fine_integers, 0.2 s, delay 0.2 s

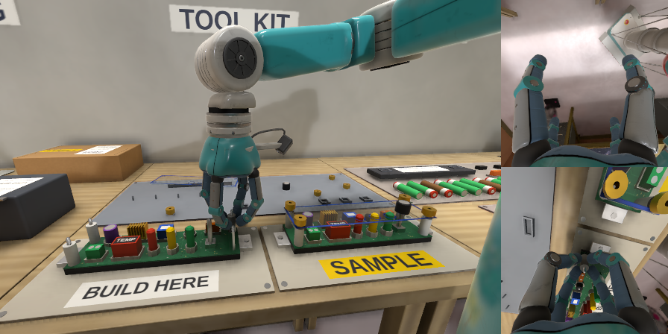R 361 -251 889, 0 0 -100, -36 93 0, 16, tips 0 -14 122, 14 0 122, 0 15 122, -15 0 122. L 311 398 1148, 0 0 -100, 0 -100 0, 126, tips 0 73 123, 73 0 123, 0 -73 123, -73 0 123. Base. Head -46 17. Camera 142 -67 1056, 67 -69 -29, -72 -70 0
36131,-25110,88922,-5808,30835,-24,1576,0,-1428,12177,1399,0,12164,0,1488,12194,-1487,0,12160,31127,39846,114791,-31414,24,27,12610,0,7273,12312,7280,0,12308,0,-7278,12309,-7279,0,12309,0,0,0,-7988,2968

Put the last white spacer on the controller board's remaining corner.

38121,-25814,92382,-7055,30564,-63,2148,0,-1798,12345,1808,0,12327,0,1758,12333,-1715,0,12286,31142,39847,114786,-31414,24,16,12610,0,7273,12311,7281,0,12308,0,-7278,12309,-7279,0,12309,0,-2,2,-7984,2968
